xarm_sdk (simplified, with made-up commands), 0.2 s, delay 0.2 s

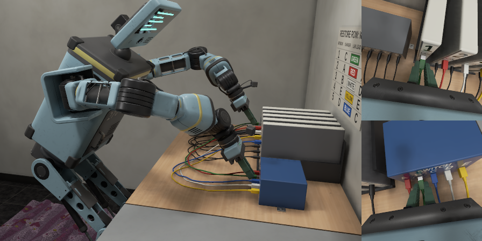R 669 -207 44, 57 1 -82, 1 -100 -1, 13. L 662 149 126, 58 1 -82, 1 -100 0, 13. Base. Camera 684 -1249 509, -23 94 -27, 97 24 1
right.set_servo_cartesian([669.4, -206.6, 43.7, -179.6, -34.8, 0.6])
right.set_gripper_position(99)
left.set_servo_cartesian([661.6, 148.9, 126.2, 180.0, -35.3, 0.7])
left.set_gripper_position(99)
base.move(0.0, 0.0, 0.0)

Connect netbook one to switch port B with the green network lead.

right.set_servo_cartesian([672.5, -206.6, 43.7, -179.6, -35.3, 0.6])
right.set_gripper_position(0)
left.set_servo_cartesian([662.9, 148.6, 126.2, 179.9, -35.5, 0.7])
left.set_gripper_position(0)
